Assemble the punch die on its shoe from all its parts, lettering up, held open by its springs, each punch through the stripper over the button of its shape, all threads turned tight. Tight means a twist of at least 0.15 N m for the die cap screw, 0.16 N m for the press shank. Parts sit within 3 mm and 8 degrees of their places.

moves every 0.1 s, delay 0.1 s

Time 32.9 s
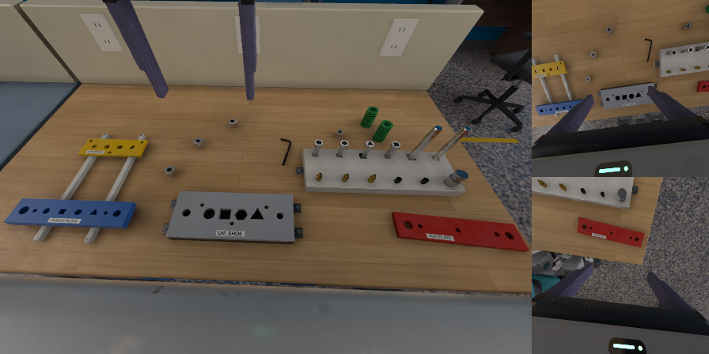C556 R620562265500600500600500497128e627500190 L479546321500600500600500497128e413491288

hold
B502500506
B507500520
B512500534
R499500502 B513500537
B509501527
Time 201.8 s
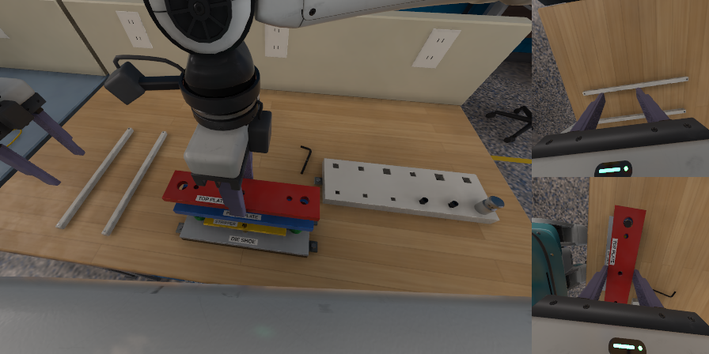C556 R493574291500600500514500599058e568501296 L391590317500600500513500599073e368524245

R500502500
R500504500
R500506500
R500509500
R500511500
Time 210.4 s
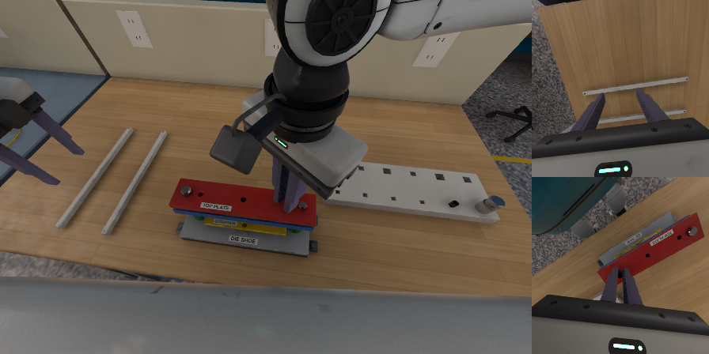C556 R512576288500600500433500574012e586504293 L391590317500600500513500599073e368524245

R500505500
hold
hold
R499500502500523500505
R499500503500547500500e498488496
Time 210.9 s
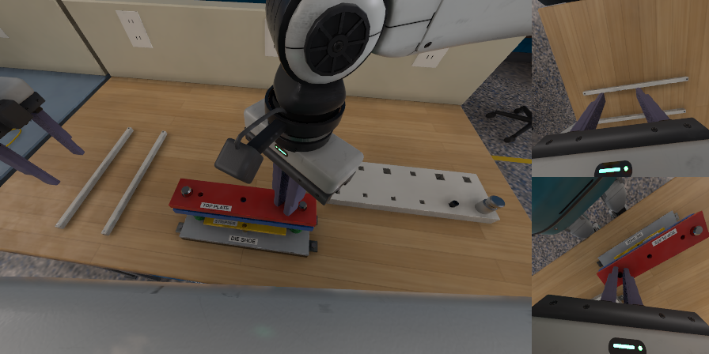C556 R512577288500600500436500577012e586504294 L391590317500600500513500599073e368524245

R499500504500555500500
R500500504500555500500e498486495
R500500504500555500500e499485494
R501500504500555500500e499485493
R502500504500555500500e499485492
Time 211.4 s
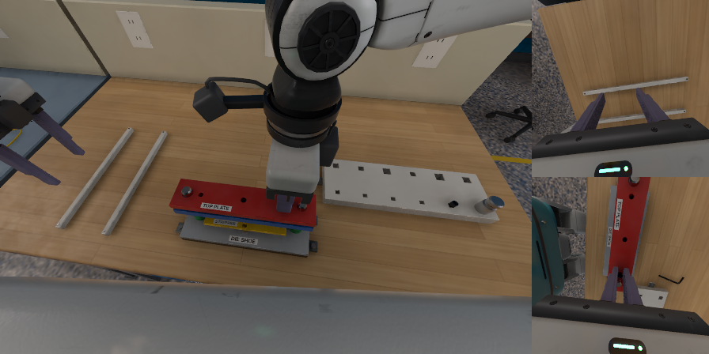C556 R511577289500600500524500597012e585498291 L391590317500600500513500599073e368524245

R502500503500552500510e499486493
R502500502500535500505
R501500501500512500500
R499500499500481500500
R498500498500456500500
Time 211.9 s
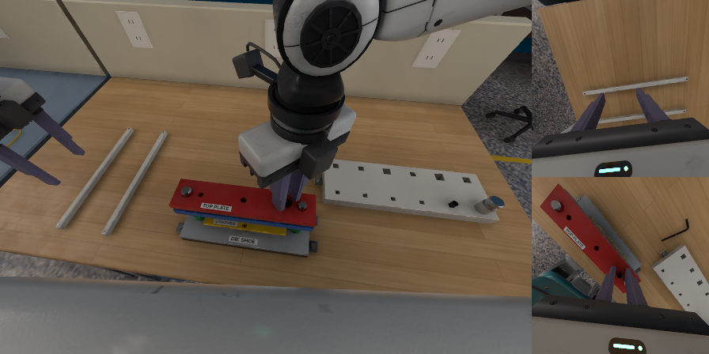C556 R512577290500600500580501560022e585494289 L391590317500600500513500599073e368524245

R498500498500447500500e500514507
R499500497501445500500
R499500496501444500500e500511505
R500500497500445500500e500511505
R501500497500445500500
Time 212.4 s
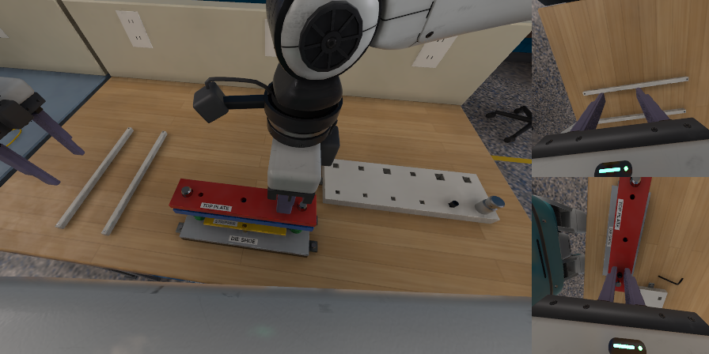C556 R511577289500600500491500600017e586501292 L391590317500600500513500599073e368524245

R501500497500448500491
R501500498500465500500
R500500500500488500500
R499500501500519500500e498492497
R499500503500543500500
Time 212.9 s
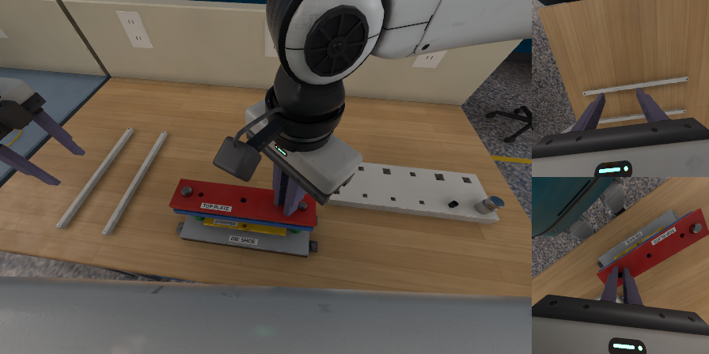C556 R512577288500600500438500579012e586504293 L391590317500600500513500599073e368524245

R499500503500553500500
R500500504500556500500e498485494
R500500504500556500500e497483493
R501500504500555499500e498485494
R502500504500555500500e498486493
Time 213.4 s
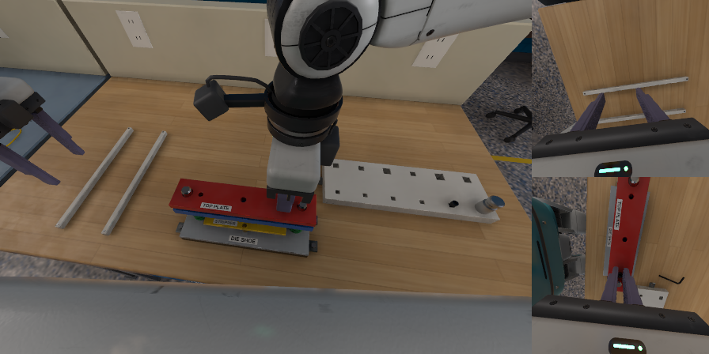C556 R511577289500600500525500597012e586497291 L391590317500600500513500599073e368524245

R502500503500552500510e499487493
R502500502501535500506
R501500501501512500500
R500500500500481500500
R499500499500456499500
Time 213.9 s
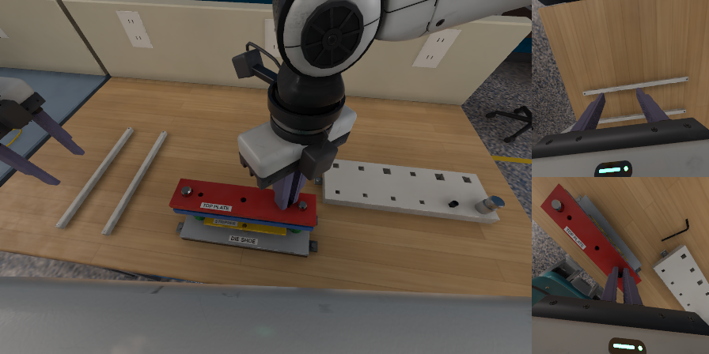C556 R512577290499600500580500559018e586494289 L391590317500600500513500599073e368524245

R498500498500446500500e499513507
R498500497500445500500
R499500496500445500500
R500501496500445500500e500512505
R501501497500445500500e501510504
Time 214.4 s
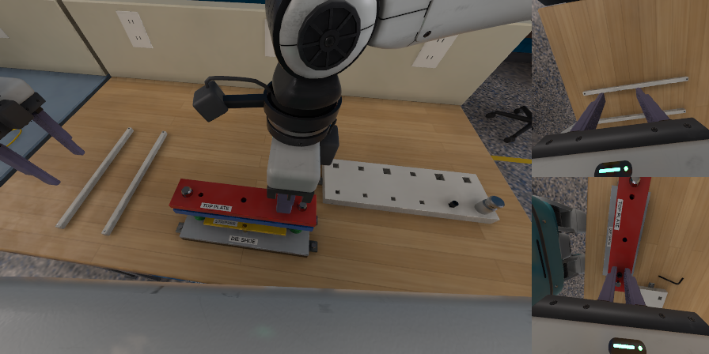C556 R511577288500600499492501600018e586501293 L391590317500600500513500599073e368524245

R501500498501448500491
R501500498500465500500
R500500499500488500500
R499500501500518500500
R499500503500543500500e498489496
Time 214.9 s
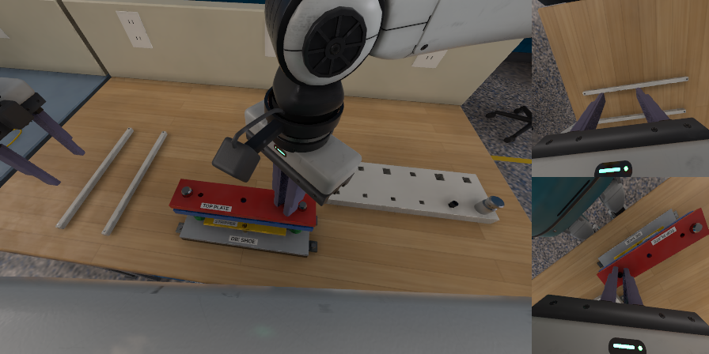C556 R512578288500600500438500579012e586504294 L391590317500600500513500599073e368524245

R499500503500554500500
R500500504500556500500e499486494
R500500504500555500500e499485494
R501500504500555500500e499485493
R502500504500555500500e499486493
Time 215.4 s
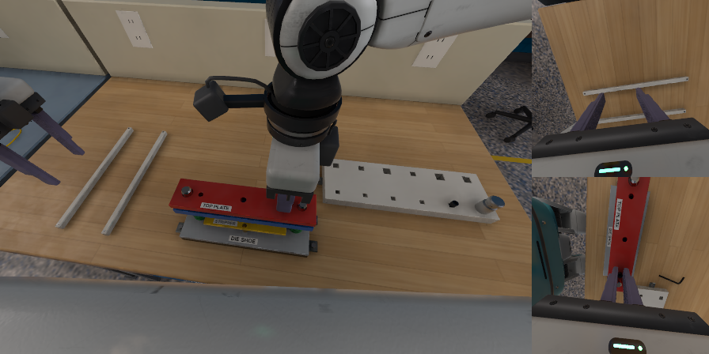C556 R511578289500600499534501594012e586496291 L391590317500600500513500599073e368524245

R502500503500552500510e499486493
R502500502501535499506
R501500501501512499500
R500500500500481500500
R498500499500456500500
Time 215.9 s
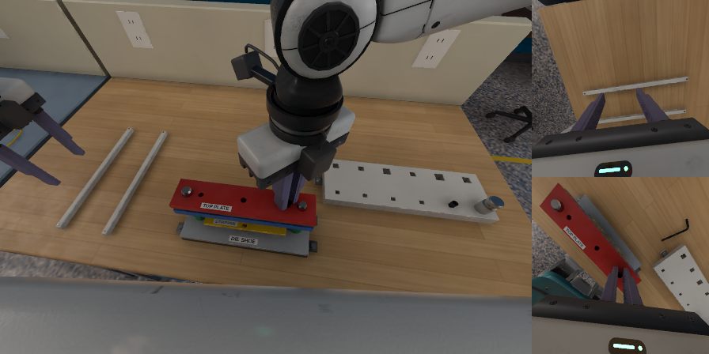C556 R512578290500600500580500560018e585494289 L391590317500600500513500599073e368524245

R498500498500446500500e500514507
R498500496500445500500
R499500496500445500500
R500500497500445500500e501512505
R501500497500445500500
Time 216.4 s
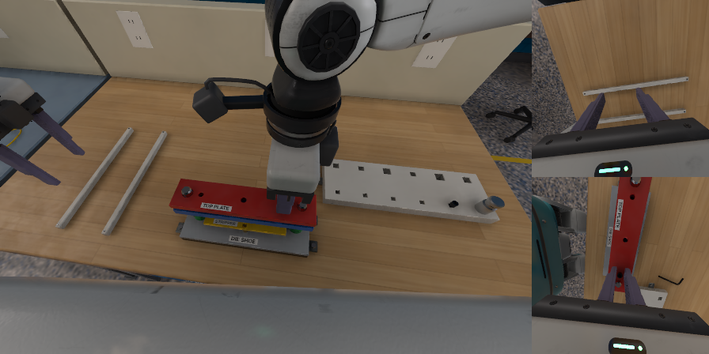C556 R511578288500600500492500600018e586501293 L391590317500600500513500599073e368524245

R501500497500448500491
R501501498500465500500
R501500500500488500500
R500500501500518500500e499492497
R499500503500544500500
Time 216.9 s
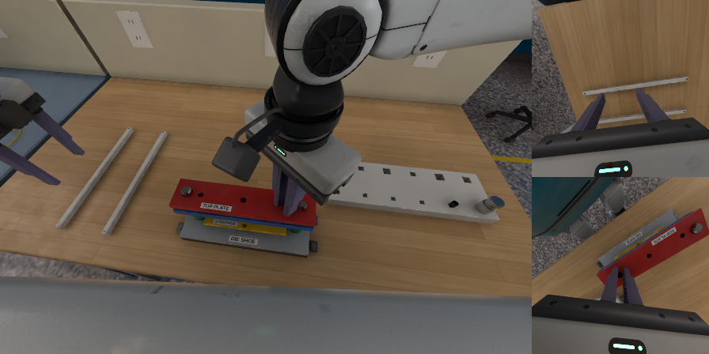C556 R512578287500600499438501579012e586504294 L391590317500600500513500599073e368524245

R499500504500554500497
R500500504500555500497e498485494
R501500504501555499497
R501500504501555499497
R502500503500556500505e499486493
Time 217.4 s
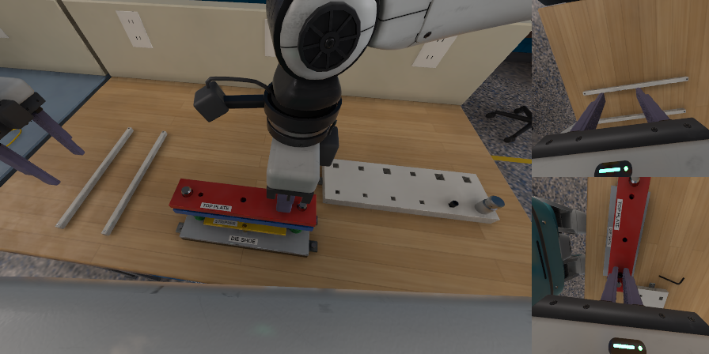C556 R511578289500600500534500594012e585497291 L391590317500600500513500599073e368524245

R503500503500552500510
R502500502500534500506
R501500501500516500500
hold
hold
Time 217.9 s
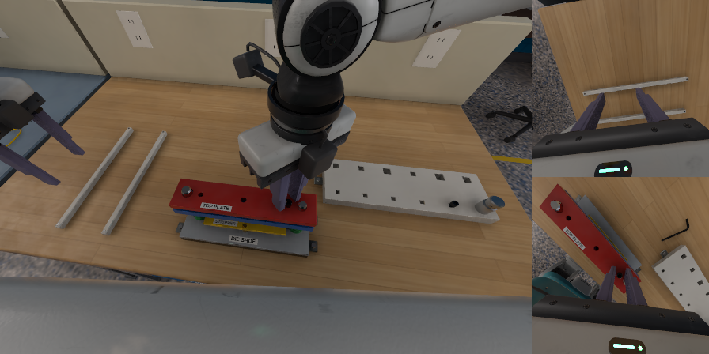C556 R512578290500600500585501553019e586493289 L391590317500600500513500599073e368524245

R500500500
hold
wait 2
R499500499500477500500e499503502
R498500498500453500500
R498500497500446500500
